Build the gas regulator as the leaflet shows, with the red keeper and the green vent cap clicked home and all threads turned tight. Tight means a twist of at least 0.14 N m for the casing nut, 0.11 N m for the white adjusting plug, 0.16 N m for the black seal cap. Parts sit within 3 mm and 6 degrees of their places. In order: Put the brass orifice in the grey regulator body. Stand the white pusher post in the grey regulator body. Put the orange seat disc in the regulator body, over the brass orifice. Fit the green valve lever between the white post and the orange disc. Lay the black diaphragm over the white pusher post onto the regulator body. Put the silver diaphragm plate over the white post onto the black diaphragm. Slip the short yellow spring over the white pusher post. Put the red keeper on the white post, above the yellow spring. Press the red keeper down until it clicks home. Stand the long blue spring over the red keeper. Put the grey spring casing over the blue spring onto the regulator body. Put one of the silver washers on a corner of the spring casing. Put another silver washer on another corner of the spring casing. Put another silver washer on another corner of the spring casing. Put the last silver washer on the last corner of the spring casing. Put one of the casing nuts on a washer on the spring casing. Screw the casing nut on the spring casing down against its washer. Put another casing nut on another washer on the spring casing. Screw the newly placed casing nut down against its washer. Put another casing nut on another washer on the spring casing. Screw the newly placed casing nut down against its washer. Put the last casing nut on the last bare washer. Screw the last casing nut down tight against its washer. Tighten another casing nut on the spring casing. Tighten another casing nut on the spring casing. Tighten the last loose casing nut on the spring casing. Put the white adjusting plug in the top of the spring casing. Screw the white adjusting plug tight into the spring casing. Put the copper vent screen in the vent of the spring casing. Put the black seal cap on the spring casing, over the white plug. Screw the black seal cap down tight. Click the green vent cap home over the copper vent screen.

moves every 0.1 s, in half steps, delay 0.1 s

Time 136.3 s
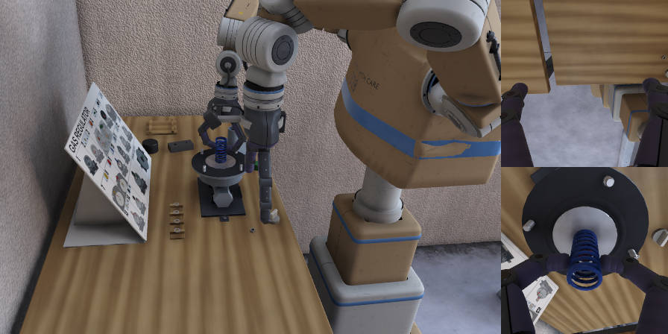C530 R489640519494599485594500466028t500478629i500522631e508547577 L510597407500600500483500599126t500575646i500426647e560517386

R503484500t500489502i500512502
R504466502t500487505i500513505
R505440506t500491505i500510505
R507414515i500504503
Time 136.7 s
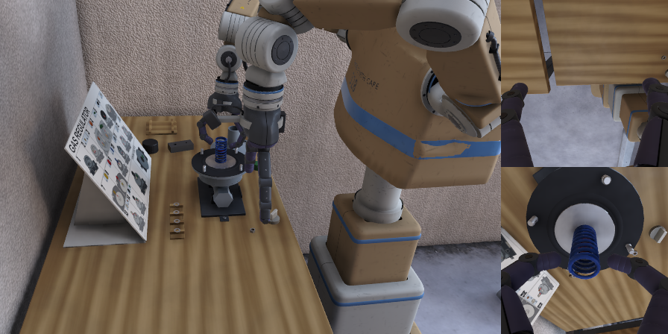C530 R489635520494599485594500466051t500466633i500534634e508545577 L510597407500600500483500599126t500575646i500426647e560517386

R509428545502504499500
R511470585505508496500e525480563
R512506613507510496500e526500577
R513528620507512496500e527516579
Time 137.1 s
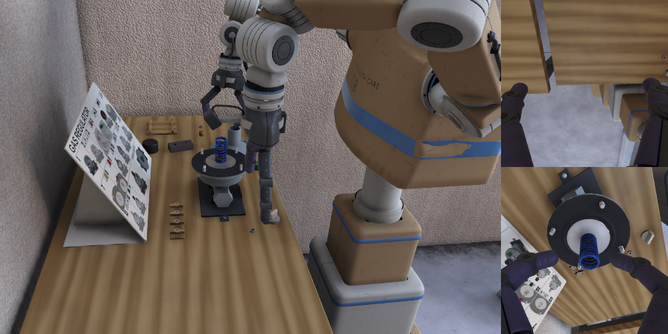C530 R491624532494599487593500462055t500464635i500536636e513537587 L510597407500600500483500599126t500575646i500426647e560517386

R513536617507512496500e529526575
R512536616507512496500e533526569
R512536616507512496500
R512536613507512496500
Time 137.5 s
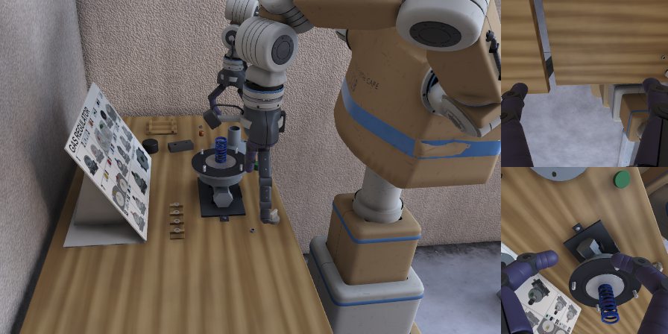C530 R493632558496600492589500454055t500464635i500536636e521542604 L510597407500600500483500599126t500575646i500426647e560517386

R513538615507514496500
R512536613507514496500
R511544606507510496500
R510554589506508498500
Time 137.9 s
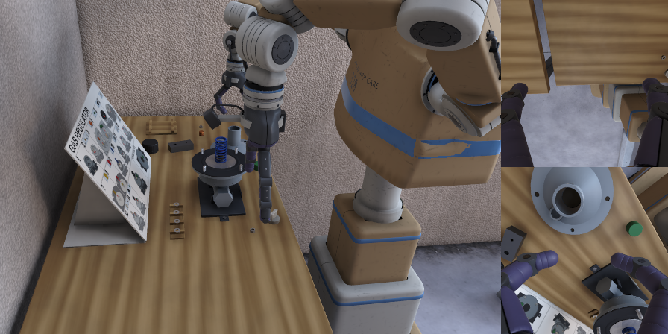C530 R496641583499600497584499446055t500464635i500536636e531549618 L510597407500600500483500599126t500575646i500426647e560517386

R508556559504506499500
R506548526504504499500e497530503
R502528506
R502510499
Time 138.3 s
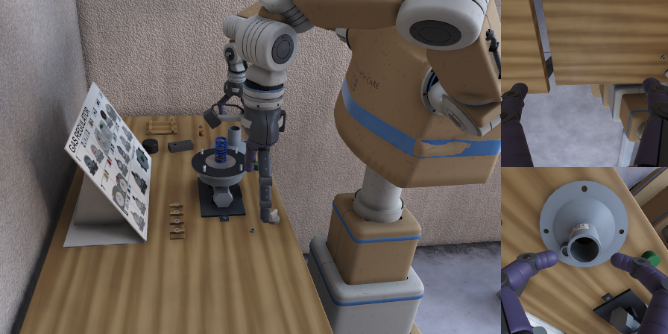C530 R497653594501600499582499442055t500464635i500536636e534556622 L510597407500600500483500599126t500575646i500426647e560517386

hold
hold
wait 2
R502496496
R500496494
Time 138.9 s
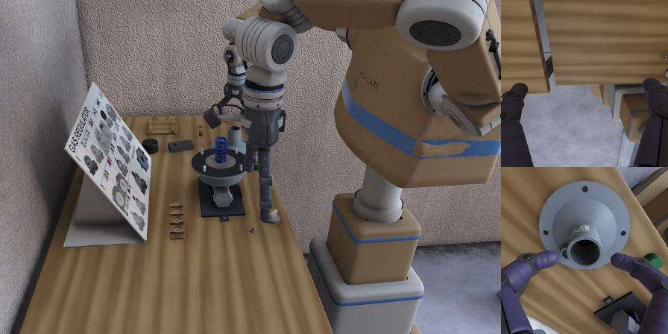C530 R497654594500600500582499442055t500464635i500536636e534557622 L510597407500600500483500599126t500575646i500426647e560517386

hold
hold
R502498499
R503514497
R503530497501502502500e490524495
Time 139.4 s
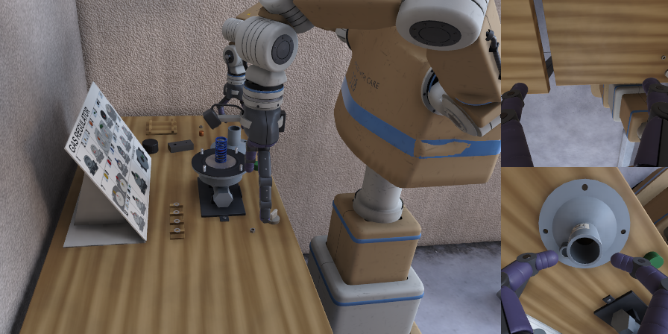C530 R496654593500600500582499442055t500464635i500536636e533557622 L510597407500600500483500599126t500575646i500426647e560517386

R503540497e491532492
R502538499e491524492
R503522500e492510494
hold
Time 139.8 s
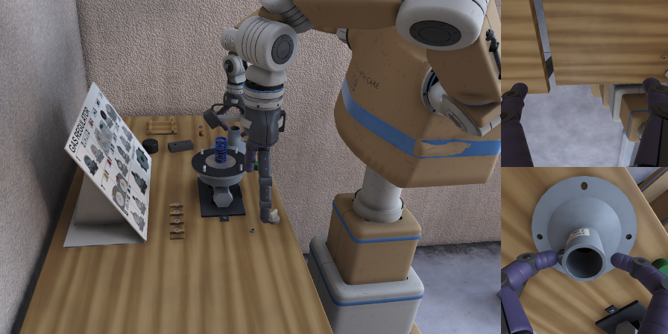C530 R497662593500600500581500442055t500464635i500536636e532562621 L510597407500600500483500599126t500575646i500426647e560517386

hold
hold
Rt500503498i500494495
Rt500512495i500488495
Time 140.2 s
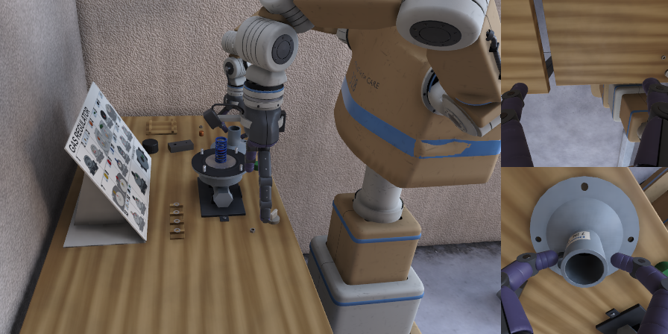C530 R497663593500600500581500442055t500464635i500536636e532562621 L510597407500600500483500599126t500575646i500426647e560517386

Ri500489496
Rt500499500i500500501
Rt500504496i500491495
Rt500511493i500481489
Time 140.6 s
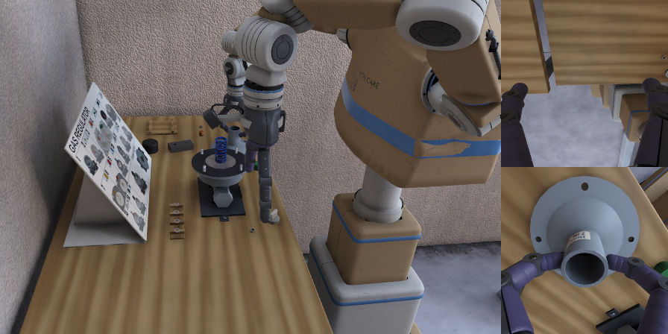C530 R497663593500600500581500442041t500470632i500528632e532562621 L510597407500600500483500599126t500575646i500426647e560517386

Rt500515492i500477486
Rt500513494i500480489
Rt500518493i500476488
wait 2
Ri500475487
R502492499
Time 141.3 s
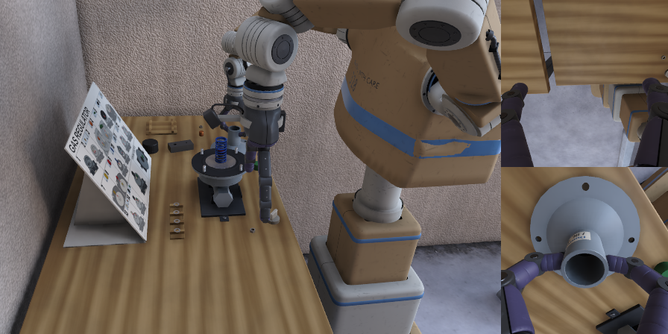C530 R497663593500600500581500442036t500474630i500526630e532562621 L510597407500600500483500599126t500575646i500426647e560517386

R502476499
R502454499
R500424497
R500396494
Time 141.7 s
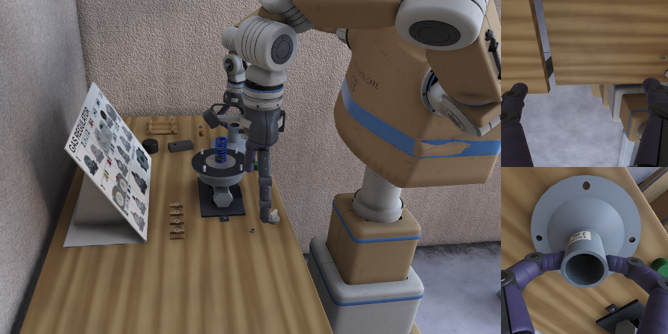C530 R496659593500600500581500442036t500474630i500526630e533560622 L510597407500600500483500599126t500575646i500426647e560517386

R500380484500506500500e507450499
R498376473500516500500e497434487
R496386449499530498500e481424469
R495402426499546498500e469420451
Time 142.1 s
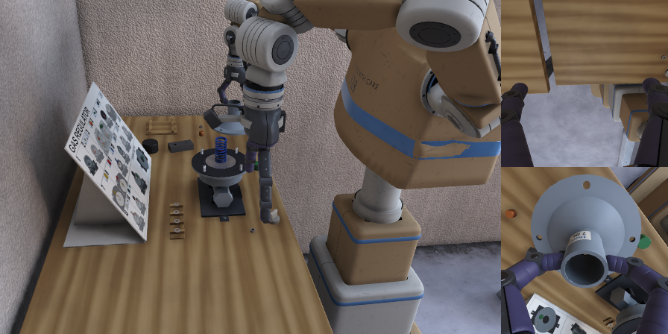C530 R496635590499600500578501437036t500474630i500526630e536550622 L510597407500600500483500599126t500575646i500426647e560518386

R494422403502560499500e459422433
R494442387502570499500e450438419
R494456379499574498500e449450409
R495460376497576500500e455454404
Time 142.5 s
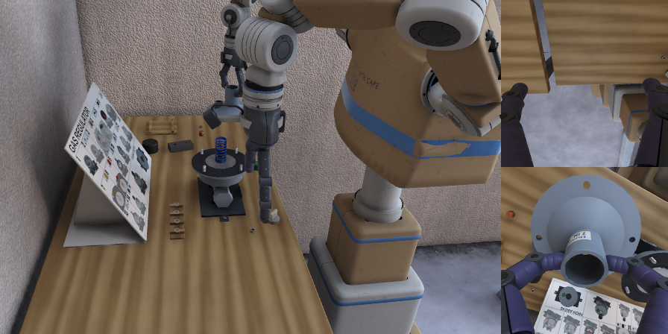C530 R494619572499600501546501411036t500474630i500526630e528535610 L510597407500600500483500599126t500575646i500426647e560517386

R492462379497576500500e459464401
R493464380499576498500e467468397
R493464380499576498500e476470392
R493466380498574501500e480482393
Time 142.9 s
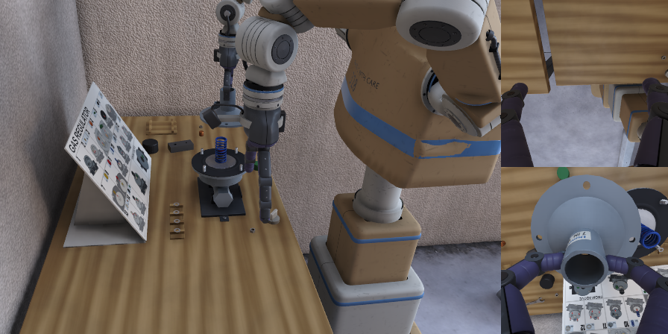C530 R492612545500600501491501400036t500474630i500526630e519526589 L510597407500600500483500599126t500575646i500426647e560517386

R495486395498568501500e480502405
R496508412498558501500e478518419
R499526449498534501500e481526453
R500534482e484526482
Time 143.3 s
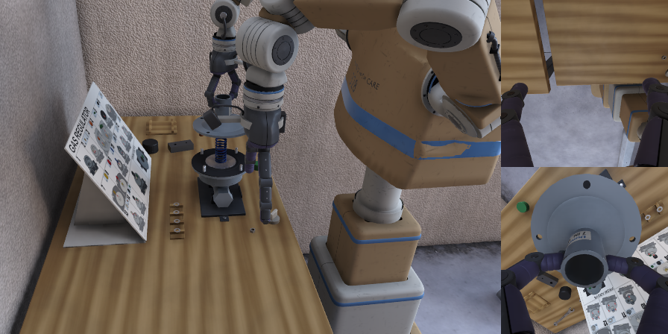C530 R490610522500600501444501417036t500474630i500526630e515525568 L510597407500600500483500599126t500575646i500426647e560517386

R501522502e492516499
Re497506500
R504496505
hold
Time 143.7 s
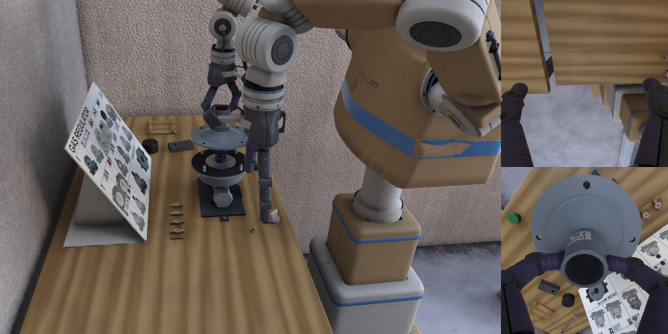C530 R489615519500600500439500421036t500474630i500526630e513528566 L510597407500600500483500599126t500575646i500426647e560517386

R503498503
R503510503503500500500
R502526506
R503540503503500500500
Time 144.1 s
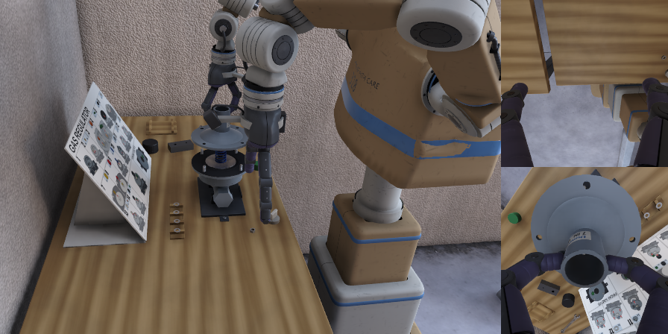C530 R490616520500600501439501420036t500474630i500526630e513529566 L510597407500600500483500599126t500575646i500426647e560517386

R503546503
R504544502
R504536502
R504518502
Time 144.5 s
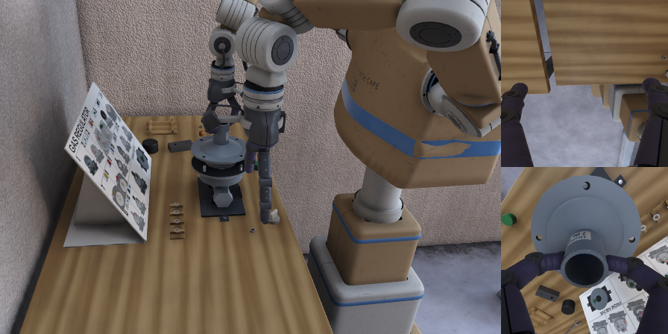C530 R490626520500600502439502420036t500474630i500526630e510535564 L510597407500600500483500599126t500575646i500426647e560517386

hold
hold
R501494502
hold
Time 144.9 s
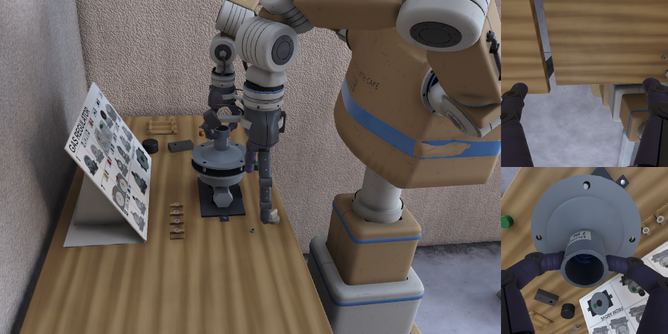C530 R490629520500600502439502420036t500474630i500526630e509537564 L510597407500600500483500599126t500575646i500426647e560517386

R501498502
R501502502
R503506503
R503508503501498502500
